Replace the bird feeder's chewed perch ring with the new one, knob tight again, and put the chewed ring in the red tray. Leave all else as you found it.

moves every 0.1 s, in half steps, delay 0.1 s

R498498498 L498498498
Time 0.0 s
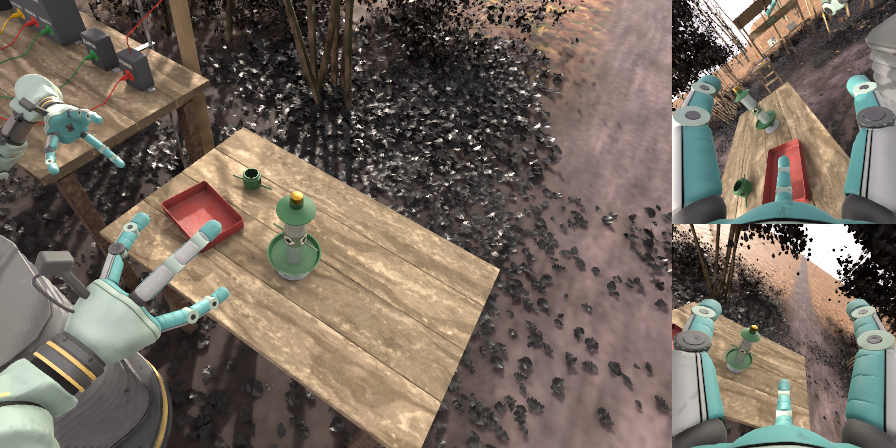C552 R464604318549507587587501451142t500418647i571541647m429541647e447654224 L378659415573507431431505428142t500582647i571459647m429459647e290700426

B501497500
B504490500
B508479500
B512469500
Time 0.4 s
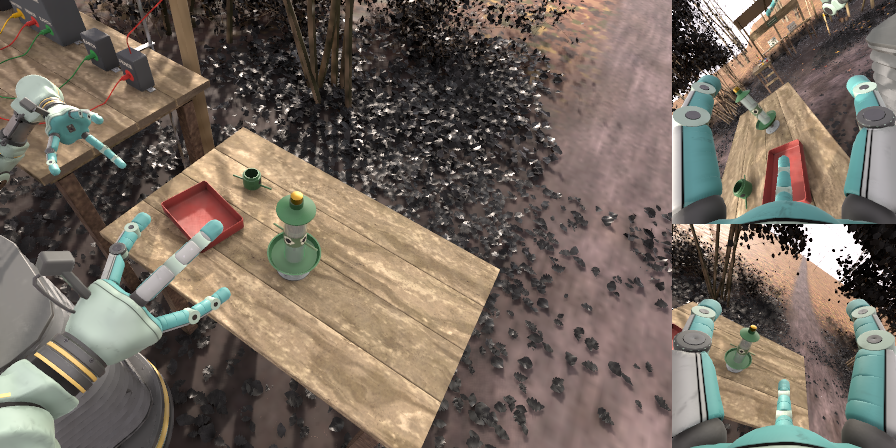C552 R467603317549507587587500451142t500418647i571541647m429541647e451654222 L381659414573506432431505428142t500582647i571459647m429459647e294700425

B515460499
B518452499
B521446499
B523442500
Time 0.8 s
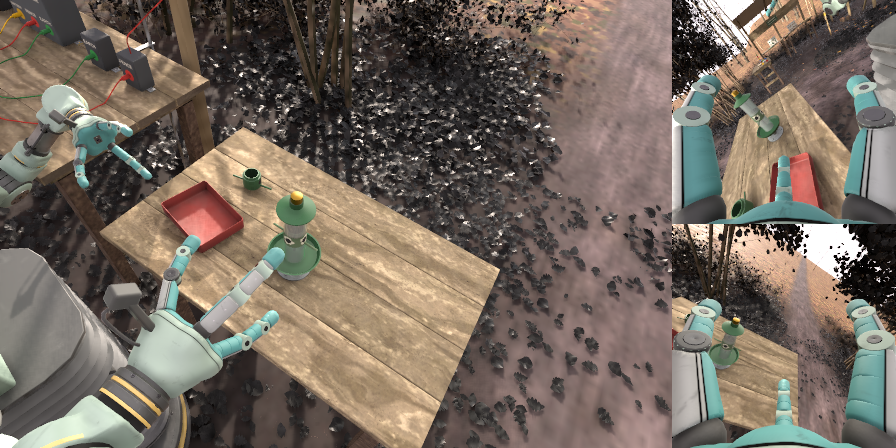C552 R488604307549507587587501451142t500418647i571541647m429541647e471654214 L403659404572507431431505428142t500582647i571459647m429459647e314700416

R498498498 B524439499
B524438499
B523439499
B522442500
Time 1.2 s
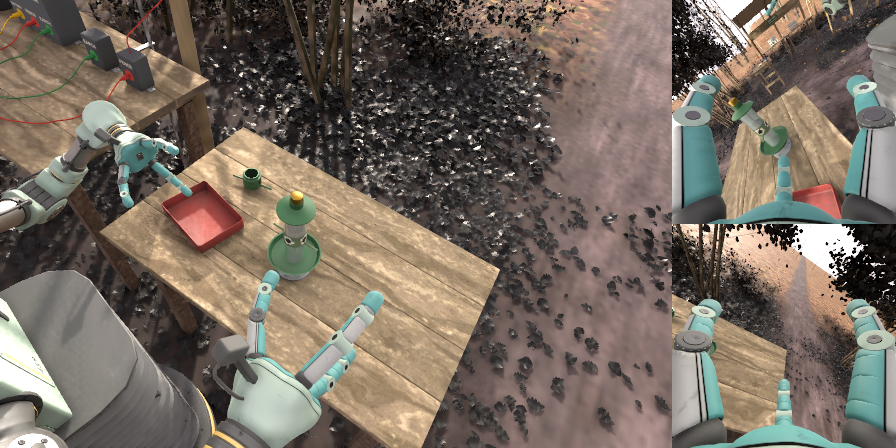C552 R515604296549507587587501450142t500418647i571541647m429541647e497654202 L430659393572507431431505428142t500582647i571459647m429459647e340700405

B521446499
B518452499
B515459500
B512468500
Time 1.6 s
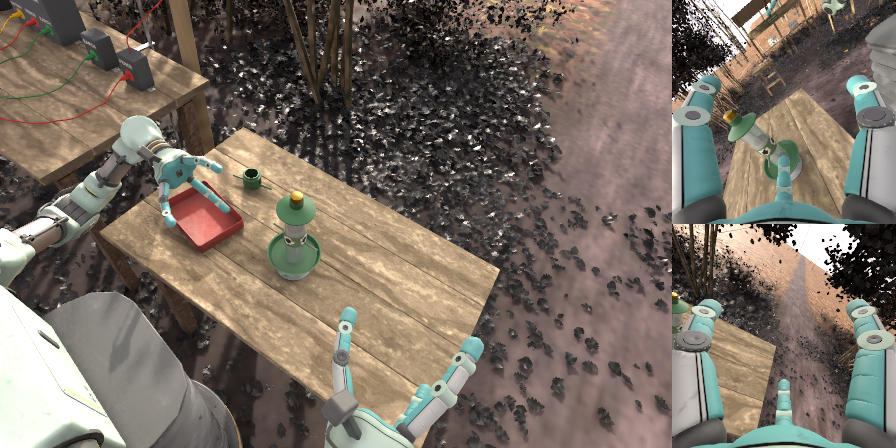C552 R538604285549507587587501450142t500418647i571541647m429541647e518653193 L452659383572507431431505428142t500582647i571459647m429459647e361700396

B509478500
B505489500
hold
hold
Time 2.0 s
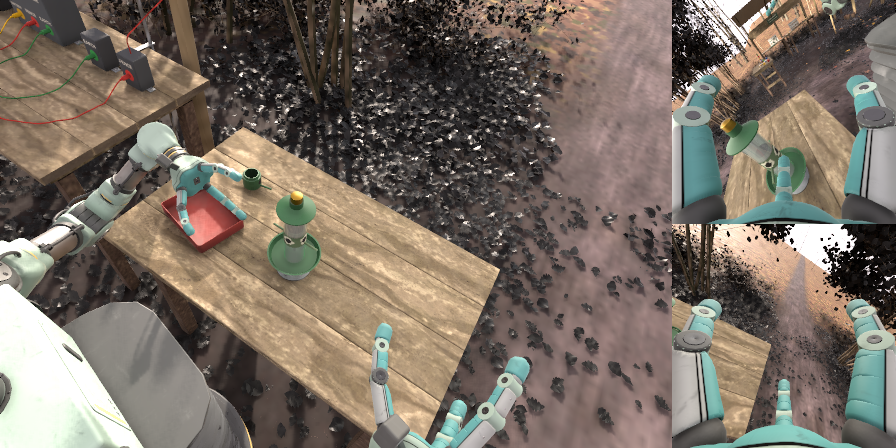C552 R542604283549507587587501450142t500418647i571541647m429541647e524653190 L457659381572507431431505428142t500582647i571459647m429459647e367700393

hold
hold
hold
hold
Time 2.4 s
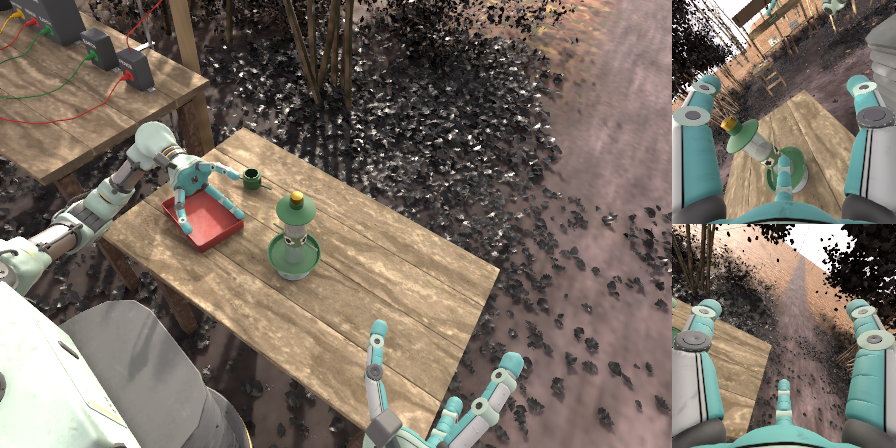C552 R541604284549507587587501450142t500418647i571541647m429541647e524654190 L456659381572507431431505428142t500582647i571459647m429459647e367700393

hold
hold
L502496502502500504500t500496500i496502500m504502500
L512496503505500512500t500488500i489506500m511506500
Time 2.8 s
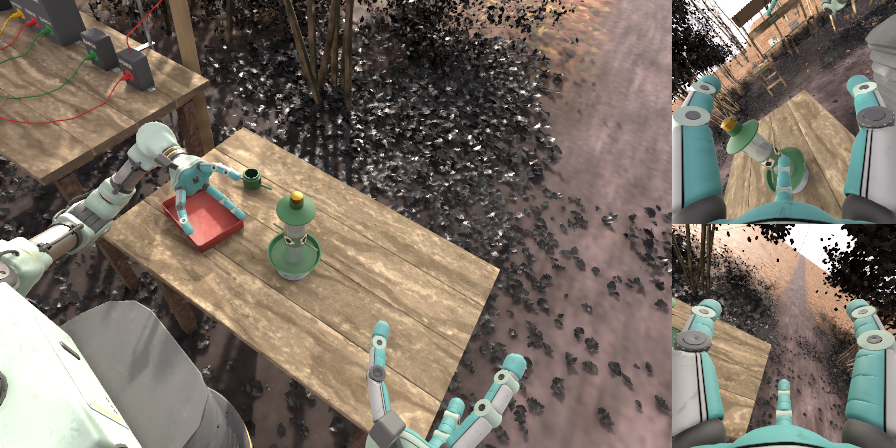C552 R541604284549507587587501450142t500418647i571541647m429541647e524654190 L457659381572509431431504428142t500580647i569460647m431460647e368699394

L522490504512498523500t500488500
L533484505517498533500t500490500i491506500m509506500
L541476508522496544500t500493500i491506500m509506500
L549474512525494552500t500495500i490506500m510506500
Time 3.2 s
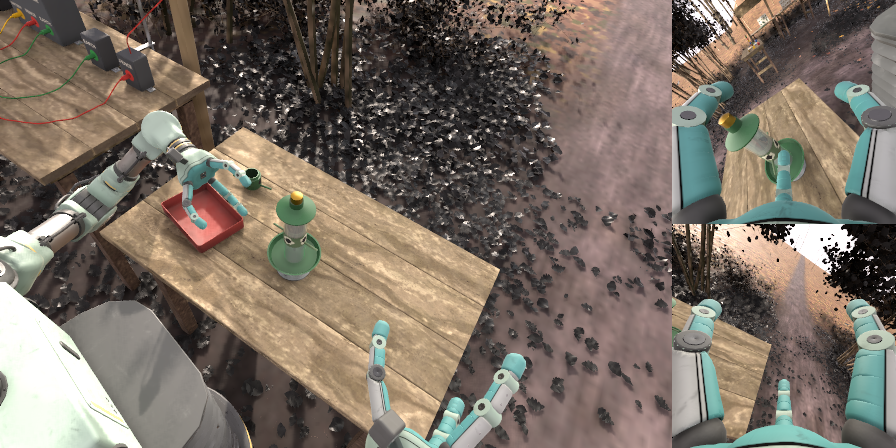C552 R541604284550507587587501450142t500418647i571541647m429541647e524654190 L464657383568533434431496427114t500566647i556468647m444468647e373687401

L551472513529492556500t500495500i490505500m510505500
L553472513531490555500t500494500i490505500m510505500
L553472511531488553500t500493500i490506500m510506500
L553472511533486553500t500492500i490506500m510506500
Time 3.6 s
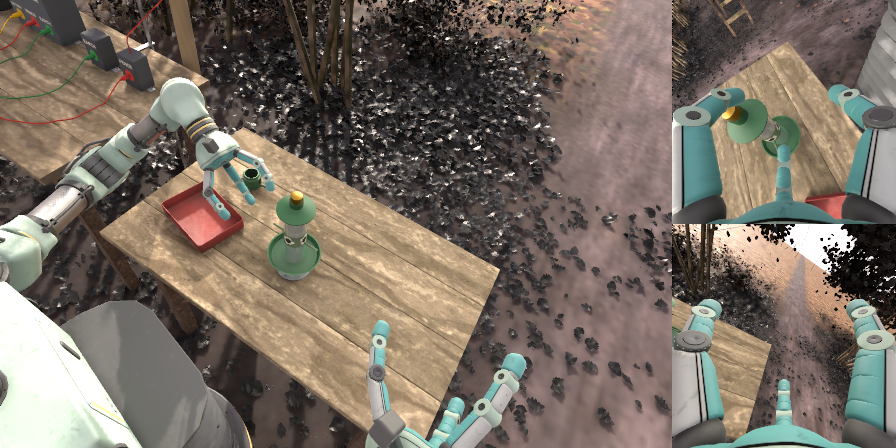C552 R541604284550507587587501450142t500418647i571541647m429541647e524654190 L473654385556563446438488423095t500560647i546473647m454473647e386662409

L553474511533486551500t500492500i490506500m510506500
L553474511535484551500t500491500i490506500m510506500
L555474509535484551500t500491500i490506500m510506500
L555474509537482549500t500492500i489506500m511506500e605372444
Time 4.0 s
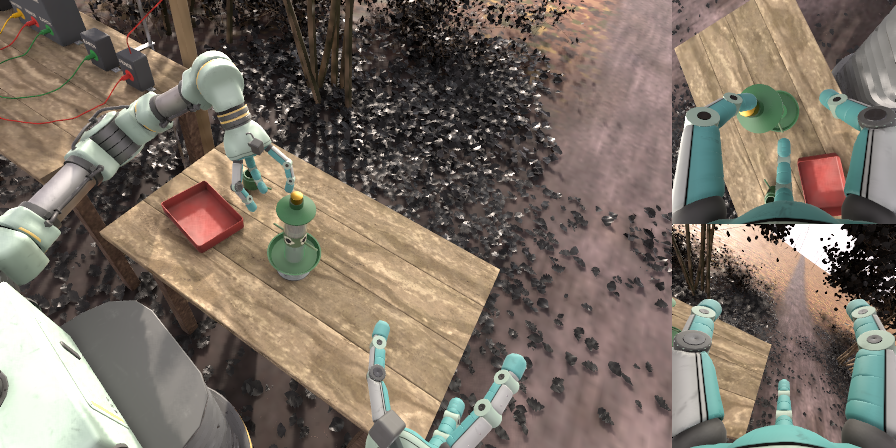C552 R541604284550507587587501450142t500418647i571541647m429541647e524654190 L483651388534588466450487414070t500550647i535480647m465480647e403636405

L553476509538482547500t500489500i489506500m511506500e608382428
L551480509538482545500t500488500i495503500m505503500
L543490508534484537500t500488500i495503500m505503500
L533504507527486528500t500487500
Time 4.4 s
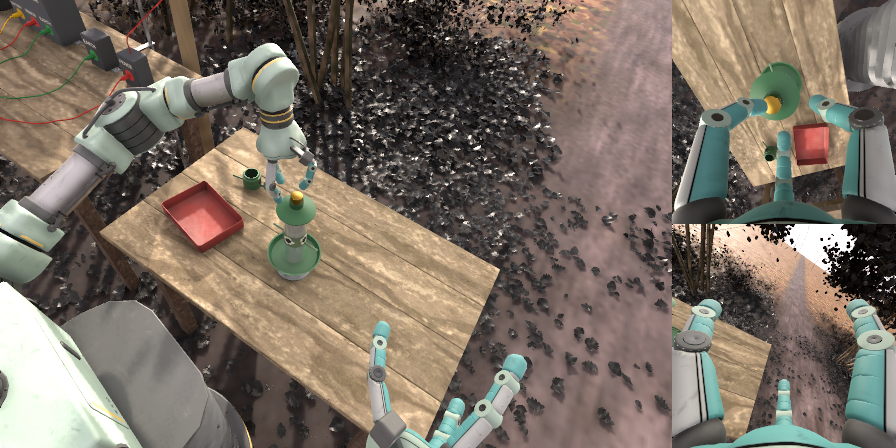C552 R542604284550507587587501450142t500418647i571541647m429541647e524654190 L492648390509599491463495407048t500537647i526485647m474485647e422616391

L519524506518488518500t500495499i493504498m507504498e548480453
L509538505511492509500t500483493i477514488m523514488e528506481
L502542502504494504500t500496499i496502499m504502499
L498540498t500485495i485508493m515508493
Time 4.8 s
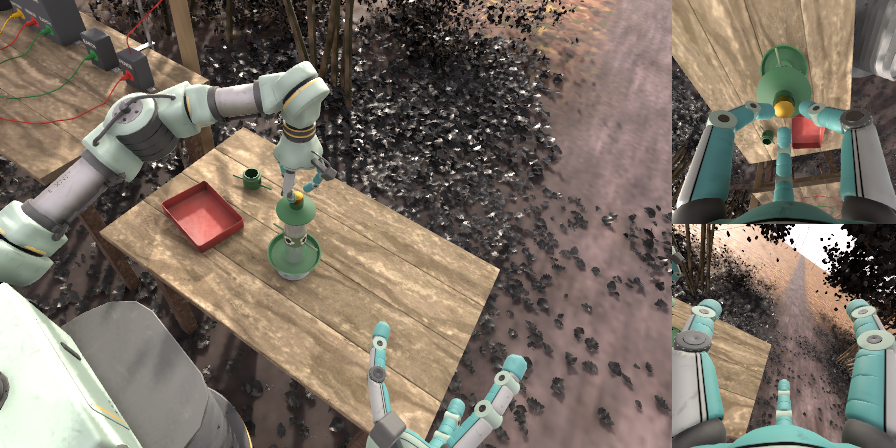C552 R541604284549507587587501450142t500418647i571541647m429541647e524653190 L495654392500600500469500405015t500522643i511494641m489494641e427615386

L498528498t500504504i512493506m488493506
L498524498500500500500i512493505m488493505
Lt500508503i513491505m486491506
Li512493504m484491507
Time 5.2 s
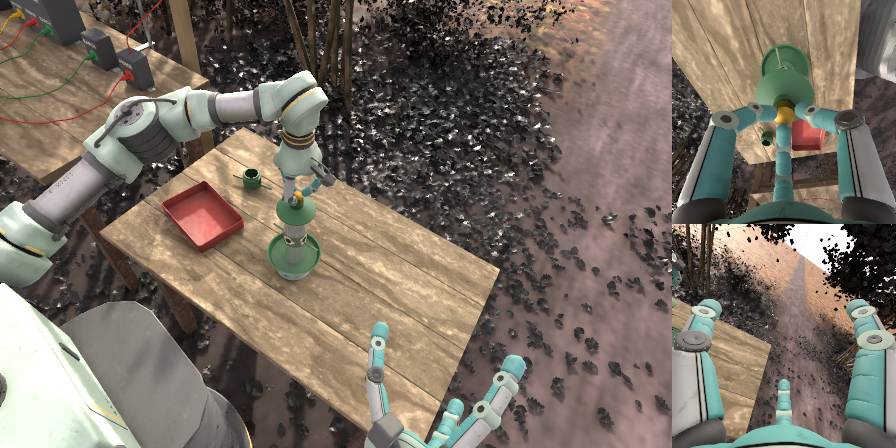C552 R541604283549507587587501450142t500418647i571541647m429541647e524653190 L495656391501600501470501405027t500525647i521488646m487492640e427616387

Lt500501500i503498501m481491509
Li499501500m480490510
Lm478489510
Lt500496500i496503499m486493509
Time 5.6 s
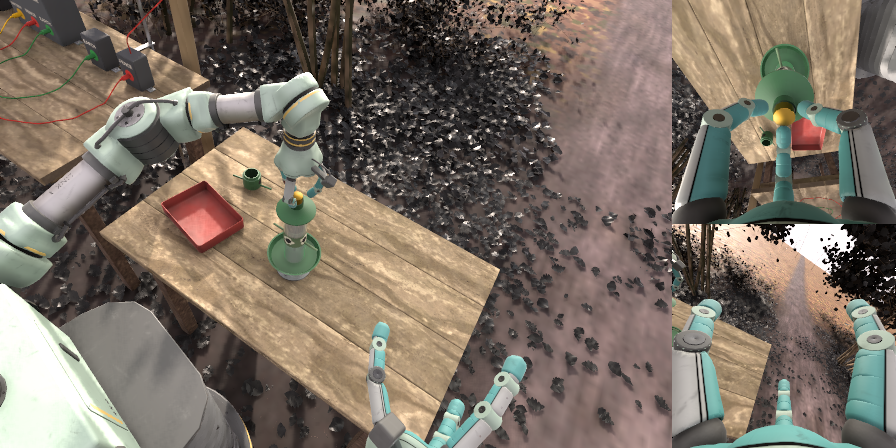C552 R541604283549507587587501450142t500418647i571541647m429541647e524653190 L495657391500600501470501405038t500526647i524486647m476486647e428617387

Lt500495500i495503500m503502501
Lt500495500i495503500m511506498
Lt500499500i496502500m511506497
Lt500501500i495503500m509505498
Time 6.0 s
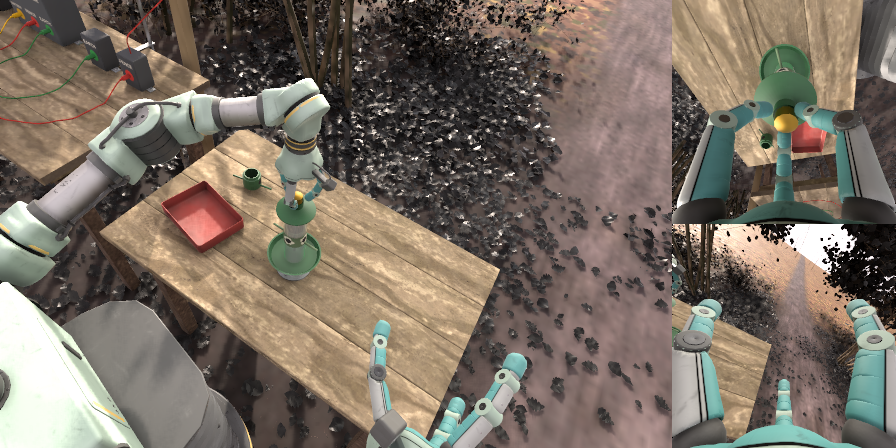C552 R541604284549507587587501450142t500418647i571541647m429541647e524653190 L495659391500600500469500405029t500522647i519489647m479488648e427618387

Li495503500m507504499
Li495503500m501500500
Lt500497499i497502498m504502498
Lt500490496i489506493m512506493
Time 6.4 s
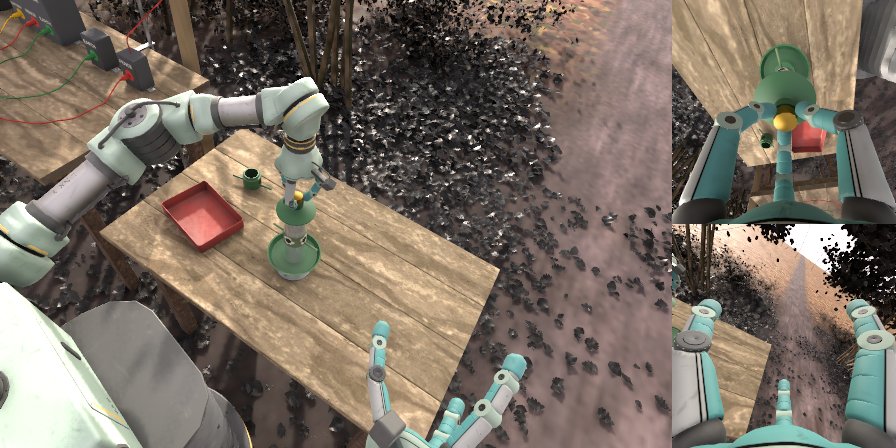C552 R542604284549507587587501450142t500418647i571541647m429541647e524653190 L495659392500600500469500405025t500523647i516491647m482490647e427618387

Lt500483492i480511487m521512487
Lt500482491i478512485m524513485
L494496499500498500500t500483492i479512486m523513486
L494494497500494500500i479512487
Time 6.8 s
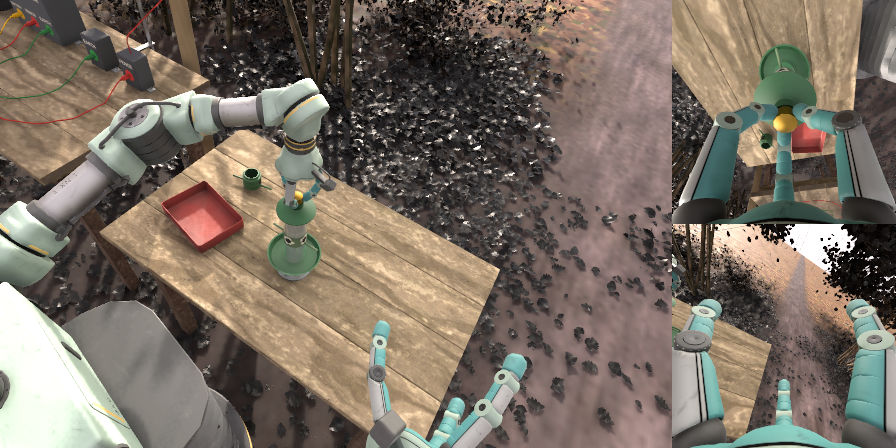C552 R542604284549507587587501450142t500418647i571541647m429541647e524653190 L495659392500600500470500405021t500520645i515492645m484491646e427618388

L494494497500488500500
L494494497500482500500t500482491i476513484m524514484
L494494499500478500500i475514483m525516483
L496494498500476500500t500482491i474513483
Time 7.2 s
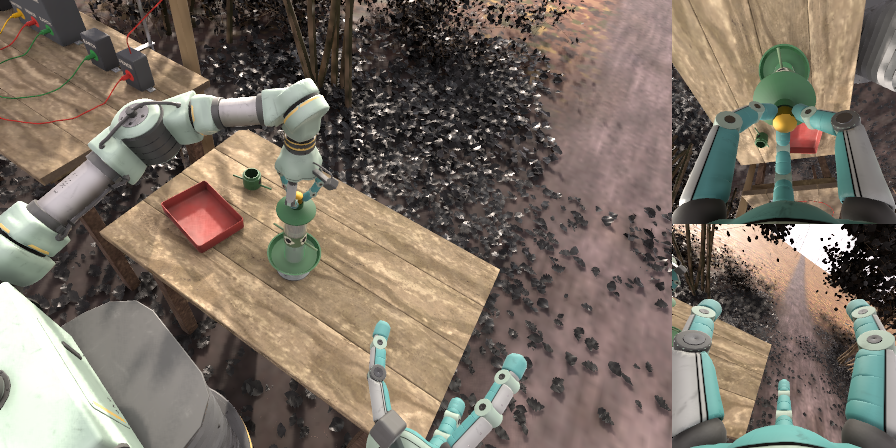C552 R542604284549507587587501450142t500418647i571541647m429541647e524653190 L495659392500600500481500402021t500519645i516493646m485489646e427618388

L496494496500476498500i474512484
L496494496500476498500
L496494496500476500500i473510484m522518484
L498494496500476500500
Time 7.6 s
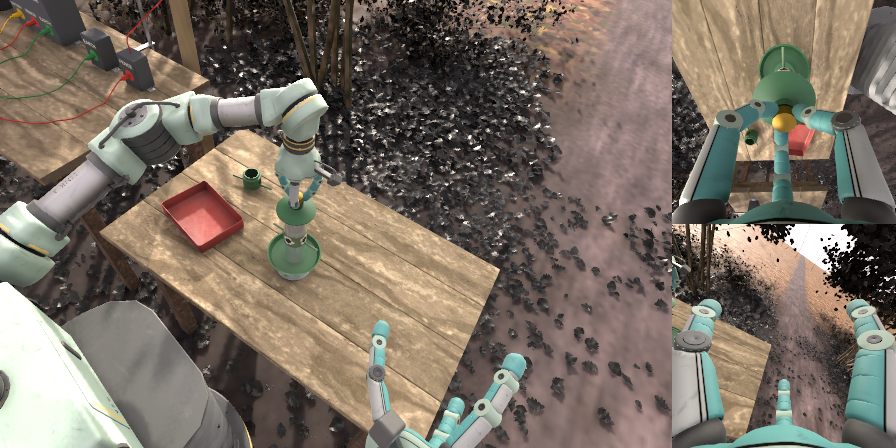C552 R541604284549507587587501450142t500418647i571541647m429541647e524653190 L495659392500600500494500400021t500519645i517494646m487488646e427619388

L498494498500476500500i471508483m520520484
L496494498500476500500i470508482m520522484
L496494498500476500500
L496494496500476500500i470506482m520523483
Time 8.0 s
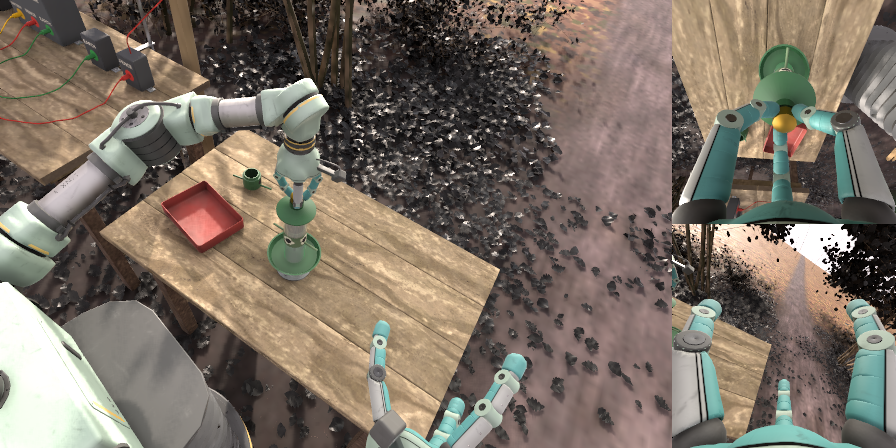C552 R542604284549507587587501450142t500418647i571541647m429541647e524653190 L495659392500600500511500401020t500519645i517496646m487486646e427619388

L496494496500476500500
L496494496500476500500i470503483m519525483
L496494496500476500500
L494494497500476500500t501482491i469501483m517528483e508508497
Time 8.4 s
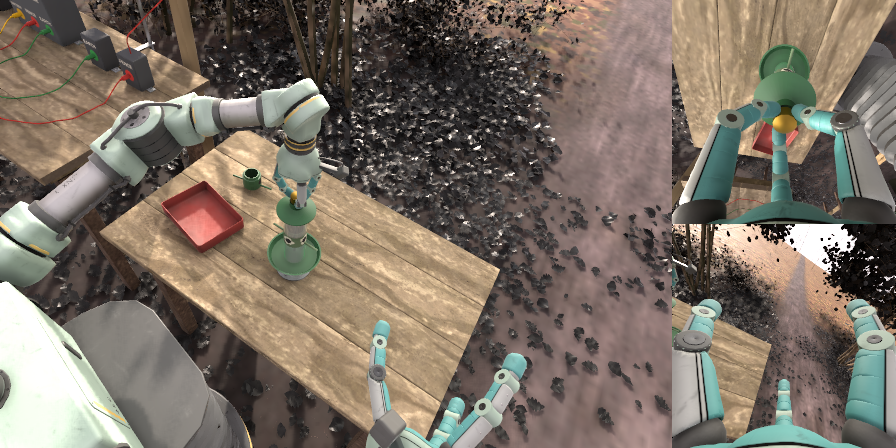C552 R542604284549507587587501450142t500418647i571541647m429541647e524653190 L495659392500600500523500403020t500519645i517496645m487485646e427619388

L494494497500474500500
L494494497500474500500t501482491i469500483m517529482
L496494496500474500500
L496494496500476498500t501482491i468499483m516530482
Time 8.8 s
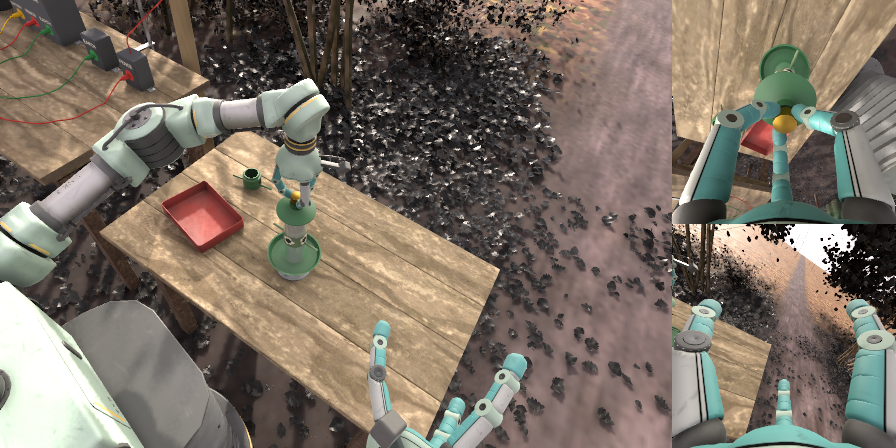C552 R542604284549507587587501450142t500418647i571541647m429541647e524653190 L495659392500600501538501407020t500519645i516495645m486487646e428620388

L494494497500476498500
L493494495498476500500
L491494495498472500500t501483491i476508485m525520482
L493494493498470500500t501482490i486516489m529514481
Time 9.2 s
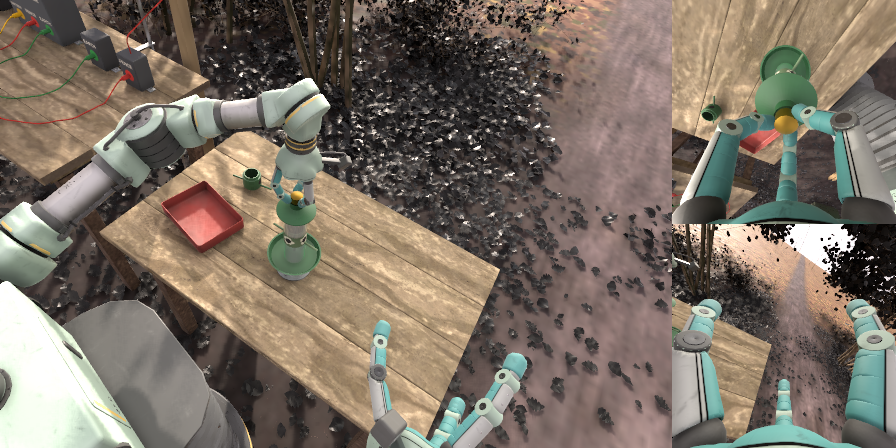C552 R542604284549507587587501450142t500418647i571541647m429541647e524653190 L496659391500600500552500415022t500518645i499480641m480505644e428621388

L494494497500464498500i496523493m528502487
L496494500500460500500t500482491i492526489m524495491
L496494502502450500500t500485493i494526491m518492495
L498494504500442500500t500483492i492527489m519493493e505488491
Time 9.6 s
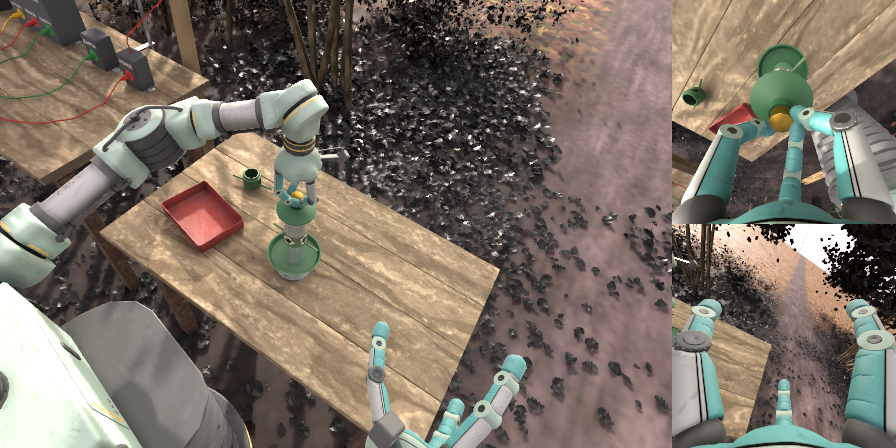C552 R541604283549507587587501450142t500418647i571541647m429541647e524653190 L495659391500600500572500431019t500516645i498479641m490512639e428622388

L498496504500434500500t500483491
L496496504500428500500t500482491i490528488m520494492
L496496504500428500500
L496496504500432500500
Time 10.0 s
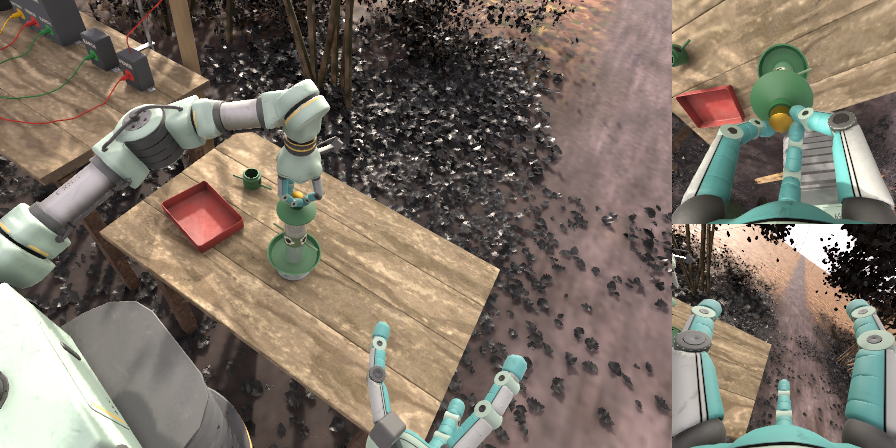C552 R542604284549507587587501450142t500418647i571541647m429541647e524653190 L496659391500600500595500468018t500516645i498479641m490512639e428621388

L496496502500444500500t500481490m521495491
L496496502502460500500
L494496503500478500500
hold
